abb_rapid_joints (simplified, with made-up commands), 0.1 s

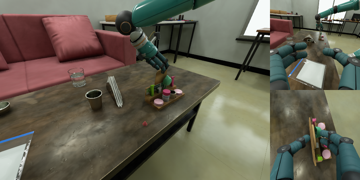R joints 85 75 -70 98 61 -106 -130, 472 -460 149, -20 -63 -75, -98 13 16, 24, tips 0 -21 145, 12 20 146, -12 20 147. L joints 87 92 -96 88 21 73 136, 480 274 267, 11 -99 -6, -99 -11 4, 34, tips 0 26 130, 12 -25 131, -12 -25 130. Torso joints 278. Base. Head -39 32. Camera 154 -57 340, 66 -54 -52, -63 -78 0
T_ROB_R: MoveAbsJ [84.8,75.5,-70.2,97.9,61.0,-106.1,-130.4], v10, fine, tool0;
T_ROB_R: g_MoveTo 23.9;
T_ROB_R: Set_thumb [0.0,-20.8,145.5];
T_ROB_R: Set_index [11.5,20.1,146.3];
T_ROB_R: Set_middle [-11.5,20.3,146.9];
T_ROB_L: MoveAbsJ [87.0,91.9,-95.7,87.8,20.8,73.3,135.7], v10, fine, tool0;
T_ROB_L: g_MoveTo 34.0;
T_ROB_L: Set_thumb [0.0,25.9,129.7];
T_ROB_L: Set_index [11.5,-25.4,130.6];
T_ROB_L: Set_middle [-11.5,-24.9,130.4];
Set_torso [278.3];
Set_base [0.0,0.0,0.0];
Set_head [-39.0,31.6];

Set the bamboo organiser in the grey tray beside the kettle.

T_ROB_R: MoveAbsJ [83.7,75.6,-70.6,96.6,60.1,-104.2,-131.2], v100, fine, tool0;
T_ROB_R: g_MoveTo 23.8;
T_ROB_R: Set_thumb [0.0,-20.7,145.5];
T_ROB_R: Set_index [11.5,20.4,146.3];
T_ROB_R: Set_middle [-11.5,20.6,147.0];
T_ROB_L: g_MoveTo 34.4;
T_ROB_L: Set_thumb [0.0,25.8,129.7];
T_ROB_L: Set_index [11.5,-25.9,130.7];
T_ROB_L: Set_middle [-11.5,-25.0,130.3];
